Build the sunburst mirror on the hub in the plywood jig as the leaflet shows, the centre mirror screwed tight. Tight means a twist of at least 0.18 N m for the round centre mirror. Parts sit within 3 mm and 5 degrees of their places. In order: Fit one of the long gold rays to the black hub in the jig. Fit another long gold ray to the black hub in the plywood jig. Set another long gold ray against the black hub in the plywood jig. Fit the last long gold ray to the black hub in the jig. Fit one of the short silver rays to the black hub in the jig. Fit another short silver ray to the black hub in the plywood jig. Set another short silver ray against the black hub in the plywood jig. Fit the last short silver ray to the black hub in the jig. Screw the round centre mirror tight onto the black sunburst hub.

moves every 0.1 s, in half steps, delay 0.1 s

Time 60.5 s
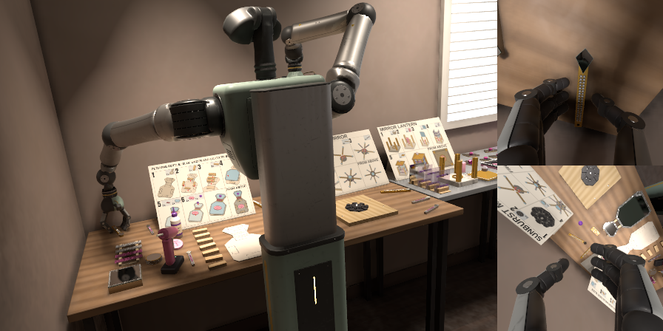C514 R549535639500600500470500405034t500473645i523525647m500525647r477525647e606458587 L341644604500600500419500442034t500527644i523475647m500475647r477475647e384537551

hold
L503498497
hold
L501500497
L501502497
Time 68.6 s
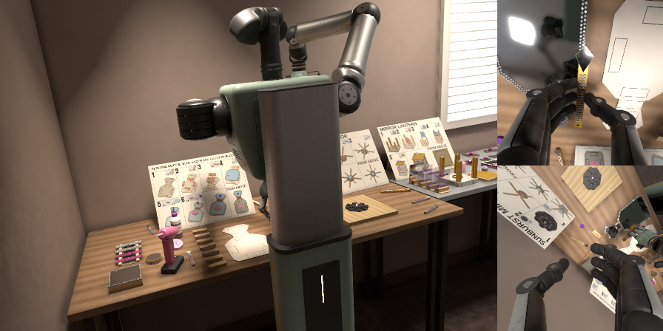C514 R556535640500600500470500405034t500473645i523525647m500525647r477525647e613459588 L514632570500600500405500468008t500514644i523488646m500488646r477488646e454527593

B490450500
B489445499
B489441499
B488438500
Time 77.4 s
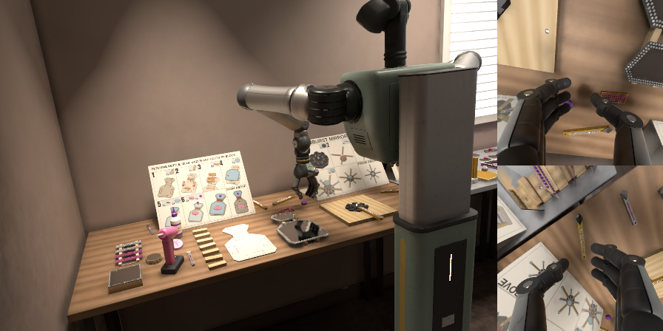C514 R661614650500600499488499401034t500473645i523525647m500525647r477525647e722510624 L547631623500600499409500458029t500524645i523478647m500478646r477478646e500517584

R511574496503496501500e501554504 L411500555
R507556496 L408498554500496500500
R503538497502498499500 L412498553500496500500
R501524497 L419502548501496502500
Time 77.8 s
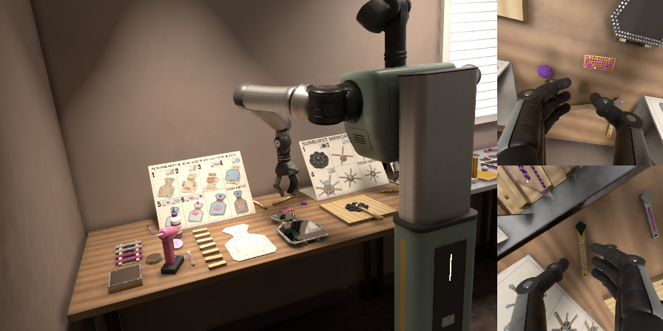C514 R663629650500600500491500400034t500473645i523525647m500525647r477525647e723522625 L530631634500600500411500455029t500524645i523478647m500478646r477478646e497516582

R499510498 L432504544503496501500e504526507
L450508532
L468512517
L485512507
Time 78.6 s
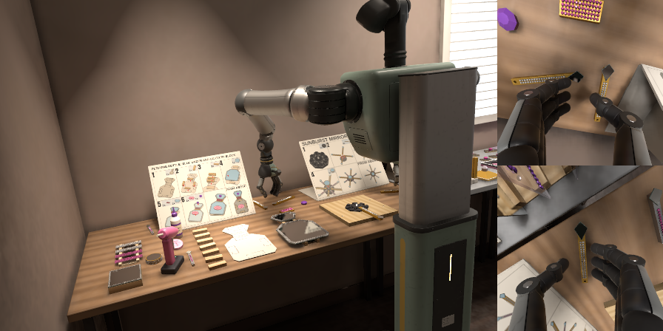C514 R664634649500600500491500400034t500473645i523525647m500525647r477525647e722523625 L510634646500600500412500452029t500524645i523478647m500478646r477478646e498522583

hold
hold
hold
R497498499
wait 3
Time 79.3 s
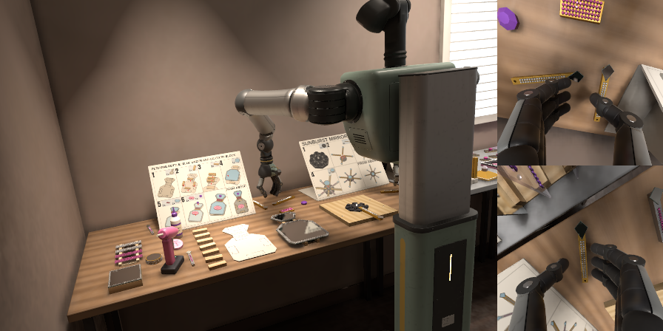C514 R663634650500600500491500400034t500473645i523525647m500525647r477525647e722523625 L510634646500600500412500452029t500524645i523478647m500478646r477478646e498522583

L494498500
L484498503
L475498506
L472498510
L477496508502502499500e500516500
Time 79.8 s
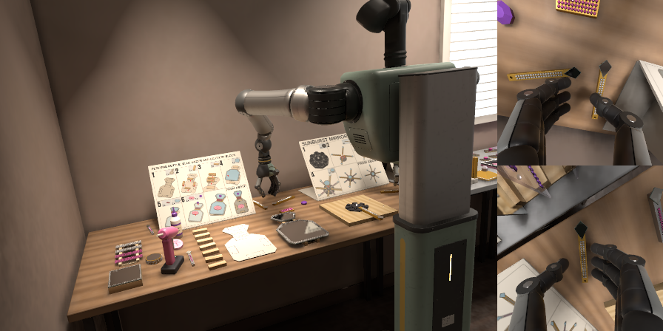C514 R663634650500600500491500400034t500473645i523525647m500525647r477525647e722523625 L507634647500600500412500452029t500524645i523478647m500478646r477478646e498522584

L484496503e497518497
hold
hold
hold
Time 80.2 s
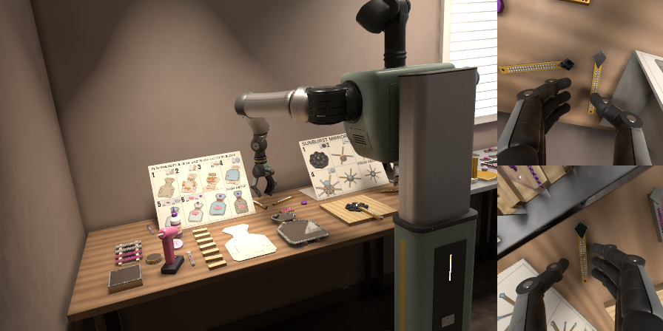C514 R663634650500600500492500400034t500473645i523525647m500525647r477525647e722524625 L503634648500600500412500452029t500524645i523478647m500478646r477478646e497525583

hold
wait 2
L492506496
L484514495
L472526492500498500500
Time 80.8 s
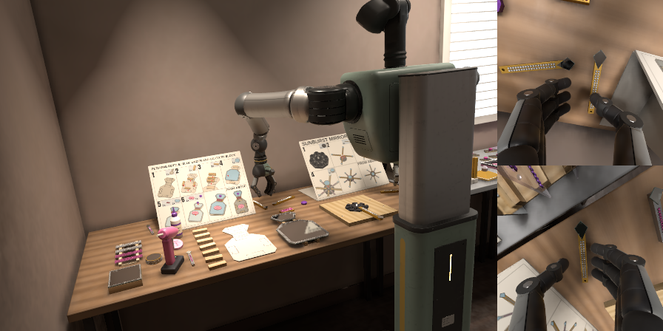C514 R663634650500600500491500400034t500473645i523525647m500525647r477525647e722524625 L503634648500600500412500452029t500524645i523478647m500478646r477478646e497525583

L466534493
L475534494
L489530498500500500500t500499500i500502500m500501500r500501500
L497522497t500496500i500505500m500505500r500504500
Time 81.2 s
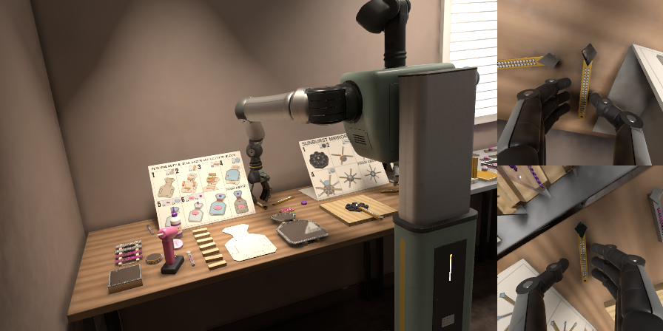C514 R663634650500600500491500400034t500473645i523525647m500525647r477525647e722524625 L497641647500600500412500452029t500524645i523478647m500478646r477478646e497529583

L499516498t500492500i500509500m500508500r500508500
L501508497t500490500i500511500m500511500r500510500
Lt500496499i500503499m500502499r500502500
Lt500486494i500508497m500507497r500507497
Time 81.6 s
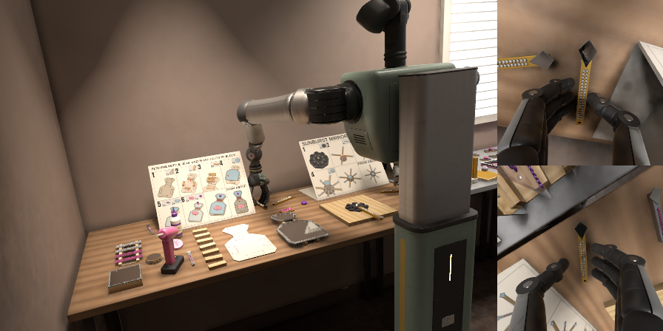C514 R663634649500600500491500400034t500473645i523525647m500525647r477525647e722523625 L497644648500600500412500452017t500519645i523485647m500484647r477484646e499532584

Lt500477489i500512495m500512495r500511495
Lt500477488i500513495m500513495r500513495
Lt500479490
Li500513495
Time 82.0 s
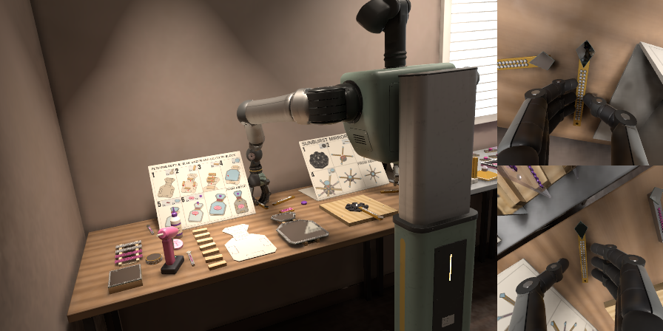C514 R663634650500600500491500400034t500473645i523525647m500525647r477525647e722524625 L497645648500600500412500452008t500513643i523488645m500487645r477487645e499532584

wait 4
L499490496
L501478497
L515462506
L527450510
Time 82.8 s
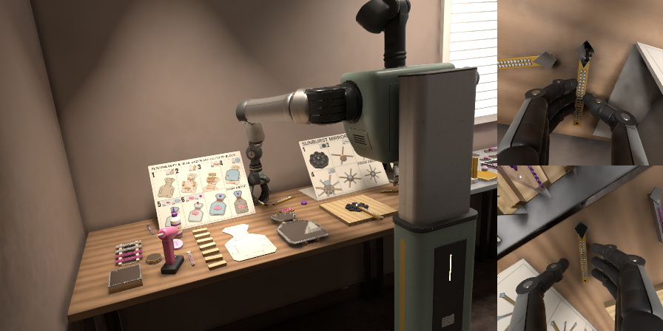C514 R663634650500600500491500400034t500473645i523525647m500525647r477525647e722524625 L497643648500600500412500452008t500513643i523488646m500487645r477487645e498531583

L536440507500504500500
L540440495500512500500
L556462471500530500500e496460493
L574486450500546500500e490472489
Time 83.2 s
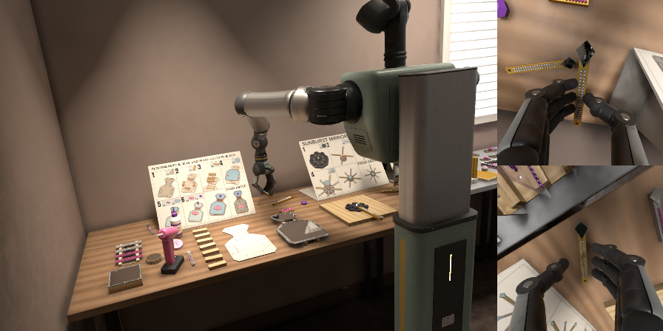C514 R663634650500600500491500400034t500473645i523525647m500525647r477525647e722523625 L505630648500600500409500458008t500513643i523488646m500487645r477487645e497524583

L585498438500554500500e496480493
L586500437500556500500e496486495
L587500439500556500500e503488501
L586502437497556499500e509492508
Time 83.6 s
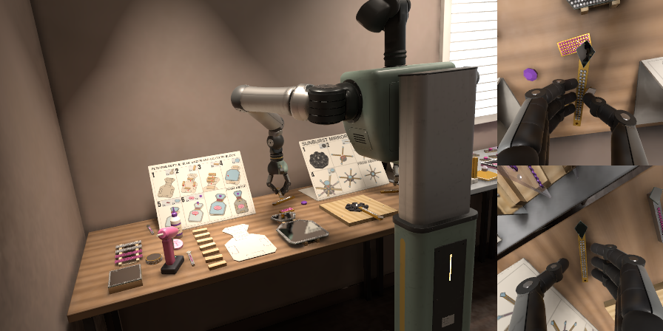C514 R663634650500600500491500400034t500473645i523525647m500525647r477525647e722523625 L524630636499600500400500497008t500513643i523488646m500487645r477487645e495518580

L586500437497556499500e515490514
L587502439500554500500e516492516
L587502439500554500500e525498523
L586502437499556498500t500481491m500513495e530496526
